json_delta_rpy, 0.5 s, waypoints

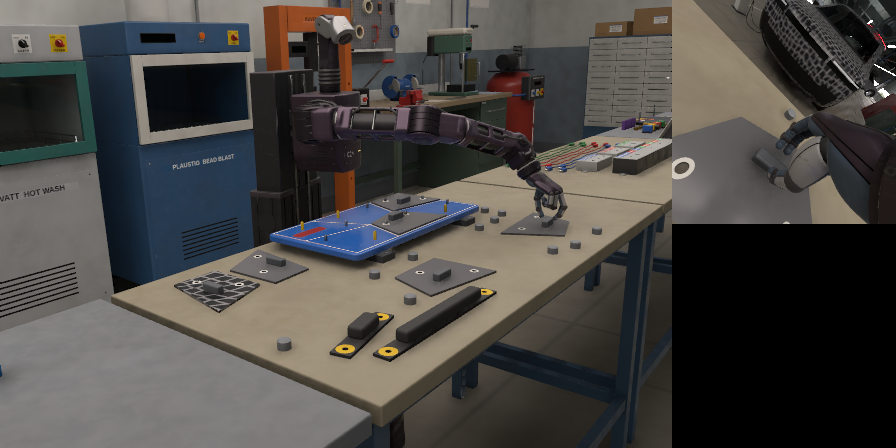R 674 24 36, 0 0 -100, 98 -18 0, 25, tips 13 21 103, 20 59 105, 5 59 104, -8 34 55, -18 33 50. Base. Camera 883 -1679 468, -43 87 -26, 90 43 -3

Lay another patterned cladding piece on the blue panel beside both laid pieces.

{"arm": {"position": {"x": 0.1, "y": -0.3, "z": -19.4}, "rotation": {"roll": 0.0, "pitch": -0.1, "yaw": -0.1}, "grip": 0.26, "thumb": {"thumb_x": 0.0, "thumb_y": 3.1, "thumb_z": 0.5}, "index": {"index_x": -0.2, "index_y": -5.3, "index_z": 0.5}, "middle": {"middle_x": 0.2, "middle_y": -5.2, "middle_z": 0.6}, "ring": {"ring_x": 0.0, "ring_y": -0.1, "ring_z": 1.0}, "little": {"little_x": 0.0, "little_y": -1.0, "little_z": 0.1}}}
